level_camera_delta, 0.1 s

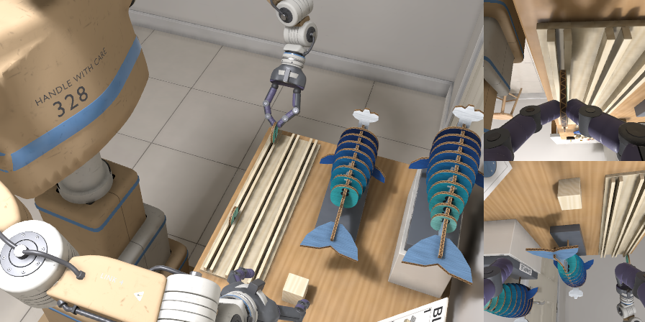R 59 799 459, 40 67 62, -84 0 55, 89, tips 0 -53 146, 0 53 146. L 95 933 1026, -25 71 -66, 94 0 -35, 1, tips 0 8 145, 0 -9 146. Base. Camera 1007, 0 73 69, 100 0 0

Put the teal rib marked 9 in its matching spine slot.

R500500500500500500499t500500500i500500500 L503486477500486500501t500489495i500517492 B500500500
